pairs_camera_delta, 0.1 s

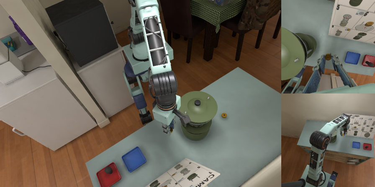R 120 144 717, 19 61 77, -55 71 -44, 23. Base. Camera 1706, -20 -60 -77

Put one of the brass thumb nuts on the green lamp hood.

position x=+9 y=-37 z=-30 rotation rx=-4.8 ry=-16.5 rz=-21.2 grip=-6 | base forward=+0 left=+0 turn_left=+0.0
